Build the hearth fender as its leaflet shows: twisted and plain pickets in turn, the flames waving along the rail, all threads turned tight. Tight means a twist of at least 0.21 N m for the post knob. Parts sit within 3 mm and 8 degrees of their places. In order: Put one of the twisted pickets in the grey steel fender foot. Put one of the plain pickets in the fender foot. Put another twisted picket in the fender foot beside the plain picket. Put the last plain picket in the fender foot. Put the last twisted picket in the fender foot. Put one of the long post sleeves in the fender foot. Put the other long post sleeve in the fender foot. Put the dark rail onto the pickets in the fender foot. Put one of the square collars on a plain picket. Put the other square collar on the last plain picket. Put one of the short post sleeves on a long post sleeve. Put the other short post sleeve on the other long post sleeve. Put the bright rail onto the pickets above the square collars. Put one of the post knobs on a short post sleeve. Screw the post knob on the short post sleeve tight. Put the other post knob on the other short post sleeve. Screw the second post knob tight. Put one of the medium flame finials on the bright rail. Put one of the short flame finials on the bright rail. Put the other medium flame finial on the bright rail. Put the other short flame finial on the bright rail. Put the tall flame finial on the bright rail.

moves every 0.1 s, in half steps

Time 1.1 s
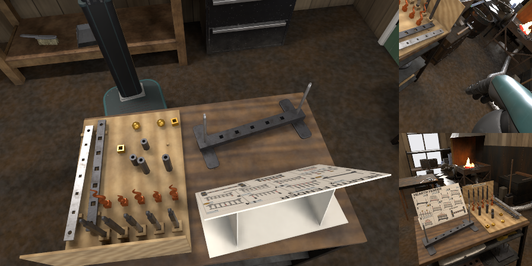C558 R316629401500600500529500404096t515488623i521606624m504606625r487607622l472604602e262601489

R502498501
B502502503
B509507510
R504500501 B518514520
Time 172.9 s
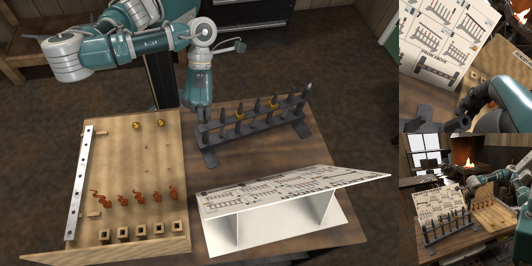C558 R498658363498600498492498400014t513531624i524560625m506561626r490543556l478542551e419608373

R500540503
R499530504
R499514504
hold
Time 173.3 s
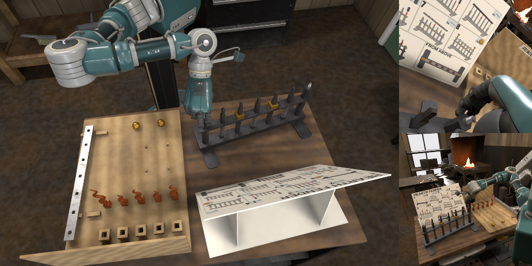C558 R498664364498600498492498400014t513531624i524560625m506561625r490543556l478542551e420611372

hold
Rt502512497i498493498m500494497
R500492503t501504499i499498499m500498499
R500472503t500499500i500501500m500501500
R500454503t500499500i500501500m500501500
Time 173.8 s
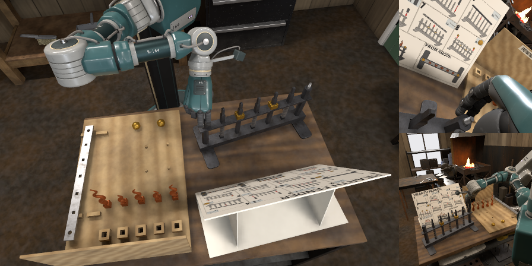C558 R498662363498600498492498400017t514530624i524561625m505562626r490543556l478542551e419610372

R498448503t500499500i500502500m500502500
R493454503t500498500i500502500m500502500
R476466500500494500500t500495500i500507500m500507500r500499501l500499501e466498510
R452478498500486500500t501494500i500508500m500508500r500499502e435516515
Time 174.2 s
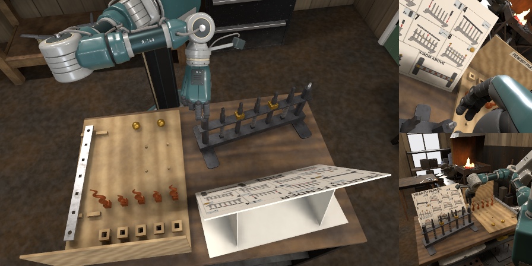C558 R496653363498600498494498400022t513527624i524564625m506565626r490543556l478541551e416608374

R424494492500476500500r500498506l500498505e399546523
R405506488500466500500m501502500r500499504l501499504
R397516482500460500500r500497504l501498504
R399522479500456500500r500499505l501499504
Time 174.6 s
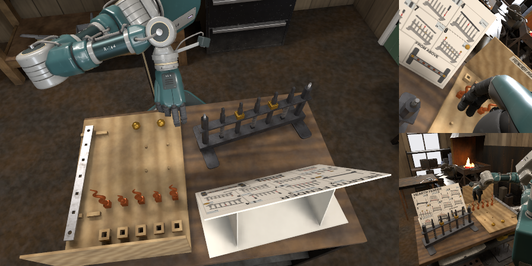C558 R477654360499600499516499401033t514523624i524571625m506571626r490541561l479539556e392622381

R402526476500452500500l500500504
R401528473500450500500
R401532470500448500500r500500502e430614593
R401534470499448502500r500500501e448600588
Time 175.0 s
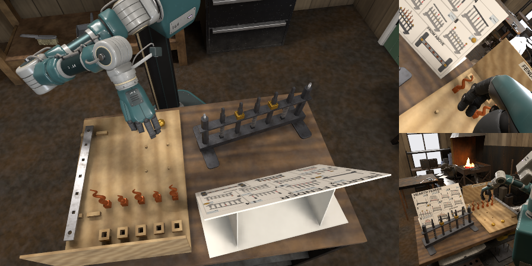C558 R456660354500600499550500414033t514523624i524571625m506571626r490540566l478539559e373647399

R402536468499446502500e468580575
R403536467499446502500e480562562
R404536465500446500500e488542543
R406538466502446501500e493524527
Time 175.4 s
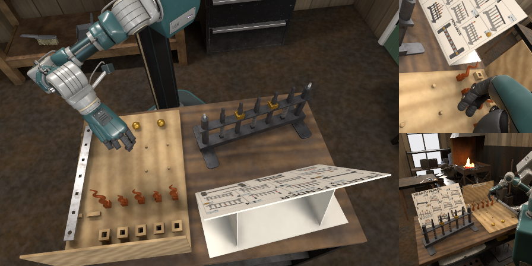C558 R435668347500600500579500439033t514523624i524571625m507571626r490540566l478539560e368661412

R407540465500446503500e499514512
R407542465499448502500e503504500
R409542466499450502500e503492490
R409544469499454502500e504484481
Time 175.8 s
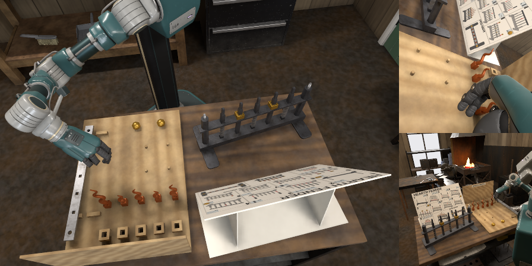C558 R415677340500600501596500473033t514523624i524571625m506571626r490540566l478539560e368662413

R413548469500456503500e508480476
R420552474500460500500e508478471
R441550482499470502500e506482477
R464544491499480502500e506488482
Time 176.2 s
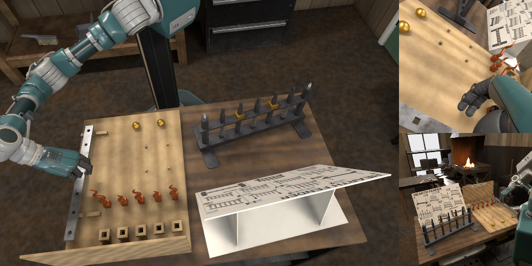C558 R398688334500600501600500500033t514523624i524571625m506571626r490540566l478539560e369658409

R485524497499488502500e505494489
R497508500
hold
hold
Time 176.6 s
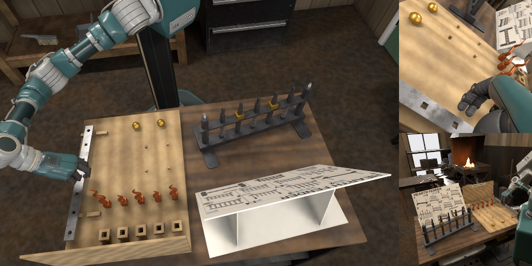C558 R396691334499600501600501506033t514523624i524571625m506571626r490540566l478539560e369658408

R500512503
R500524503
R500526503
R500518503
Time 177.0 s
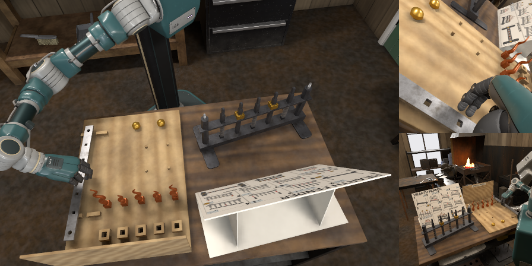C558 R396695334499600501600501506033t514523624i524571625m506571626r490540566l478539560e369659408

R500510503
hold
hold
hold
Rt501505500i500495500m500494500
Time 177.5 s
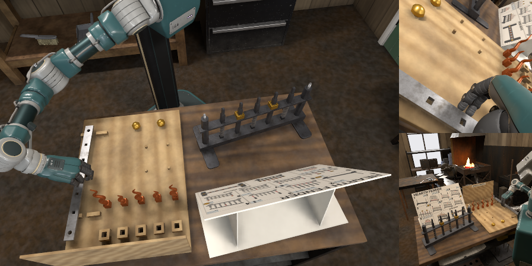C558 R396697334499600501600501506033t514523624i524571625m506570626r490540566l478539560e369659408

hold
Ri500495500m500494500
Rt500504500i500499500m500500499
R502500501t501508498i499495499m500495498r500500499l500500499
Rt501518495i498491497m499490496r500500497l501500497
Rt502525491i498486496m499486495
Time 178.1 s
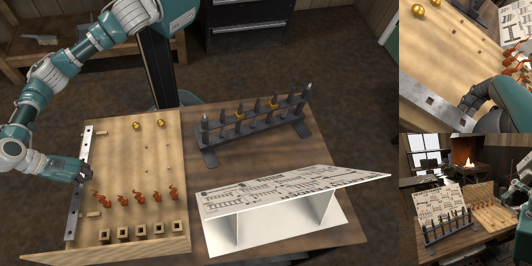C558 R396697334499600501600501506024t515528624i524566626m507566625r490540565l479539559e369659408

Ri498487496r500500497
R500486503t502525491m499486495r500500497l501500498
R500464503i498487496l500500498
R511434505499502502500r500500497l500500498
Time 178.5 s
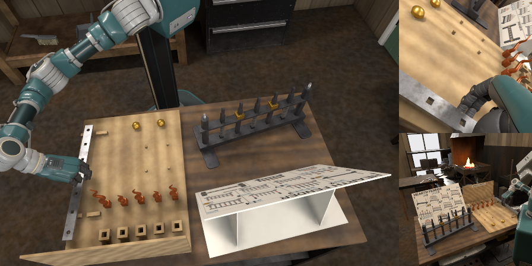C558 R396695334499600501600501505022t515528624i523566625m506566626r490540561l479539556e369658408

R522404511499506502500r500500497l500500498
R538394520500510500500e503492492
R554398527501516498500r500501497l500501498e504500495
R568412532500522500500e501500498
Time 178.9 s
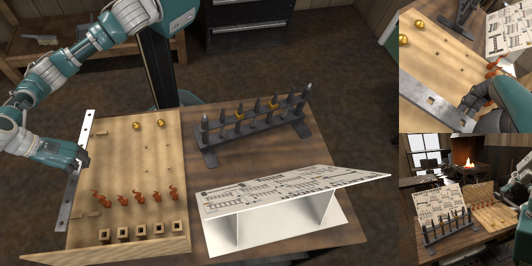C558 R404675337499600501600501498022t515528624i523566625m506566626r491540559l479540553e369657408

R580424536500528500500e500500500
R588434539500532500500r499501499l500501499e500500500
R592442540501536498500
R598450539501540498500
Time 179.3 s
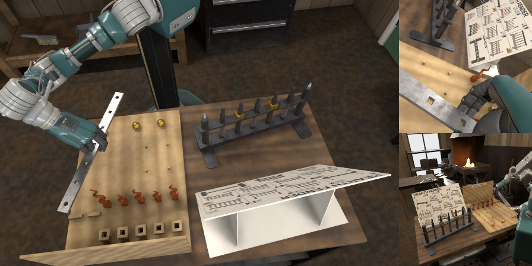C558 R422661344499600501597502475022t515528624i523566625m506566626r490541557l478541552e369657408

R601458538500542497500r500502499l500501499e505492489
R603462538500544497500e510488480
R605466536500544497500
R605470536500544500500
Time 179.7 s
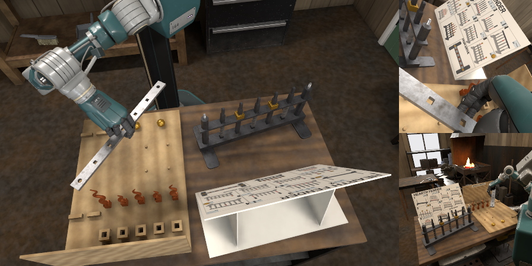C558 R443654351499600500585501447022t515528624i523566625m506565626r490543556l478542551e370652404

R605472536500546500500
R606474535500546497500
R609476534500544497500
R609480534501540498500
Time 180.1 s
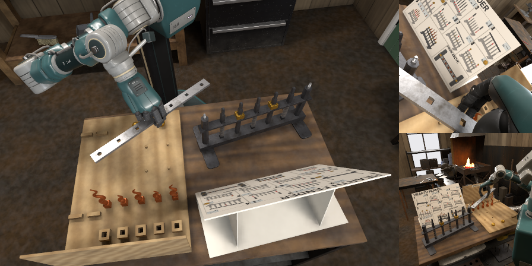C558 R466649358499600500563500423022t515528624i523566625m506565626r490543556l478542551e378637392

R610480533501538498500
R608482531498534499500e592408441
R608484531498532499500e602406451
R607486533498526499500t501524491e613416461
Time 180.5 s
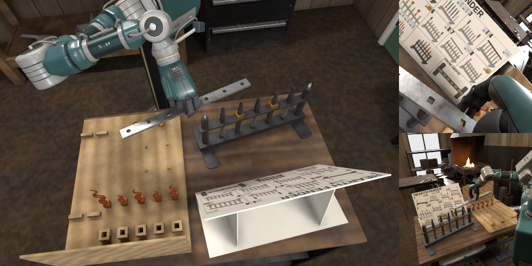C558 R489647364500600499542500409022t515528624i523566625m506565626r490543556l478542551e398617379

R609490534501522498500e618426470
R610492533501514498500e618438480
R608492531500508500500e616448490
R608496531498504499500e614462496
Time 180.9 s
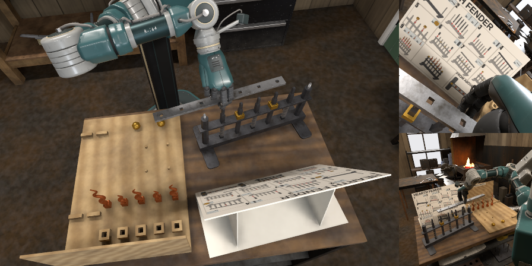C558 R513646370500600500531500405022t514528624i523566625m506565626r490543556l478542551e424603374

R608500531e612472502
R601506531e604482506
R589514527e592490510
R566520521e567500506
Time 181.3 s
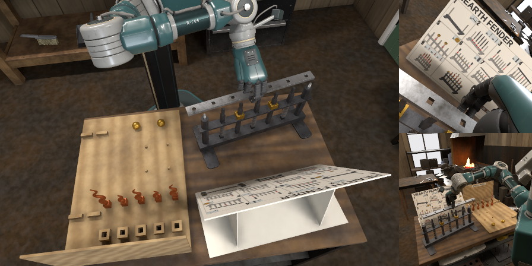C558 R535648376500600499531499405022t514528624i523565625m506565626r490543556l478542551e447598375

R537524514e540508502
R513518507e516510499
R502508504e504506498
Re501502498
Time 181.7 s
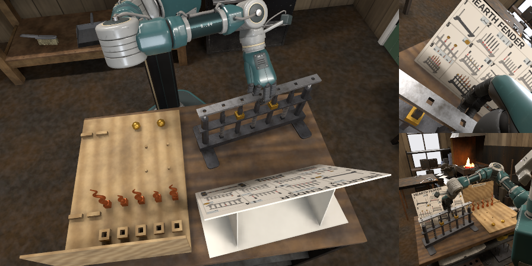C558 R540653377500600499531499405022t514528624i523565625m506565626r490543556l478542551e452600375

hold
hold
R499494502499500502500
R499496502
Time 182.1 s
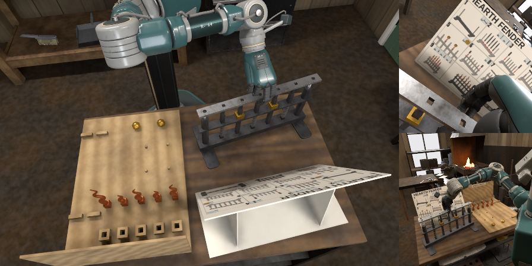C558 R540653377500600499531499405022t514528624i523565625m506565626r490543556l478542551e452600375

R500500503499500502500
R500504503
R500506503
R499504504
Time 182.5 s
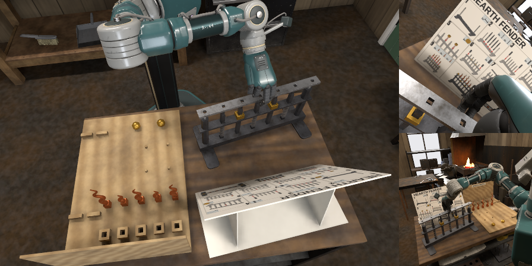C558 R540655377499600498531499405022t514528624i523565625m506565626r490543556l478542551e453600375

R498502503
hold
hold
hold
R502500504
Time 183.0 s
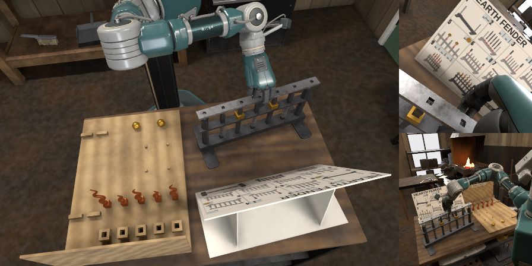C558 R540656377499600498531499405022t514528624i523565625m506565626r490543556l478542551e453601375

R502504504
R500508503
R499510504
R499510504
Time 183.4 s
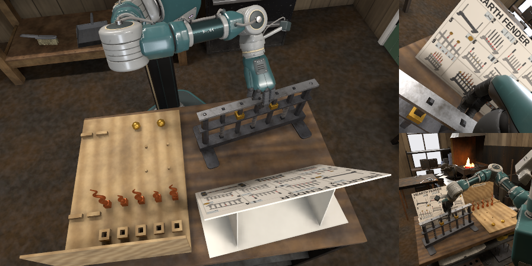C558 R540658377499600498531499405022t514528624i523565625m506565626r490543556l478542551e453602374

R500508503
R500504503
hold
hold
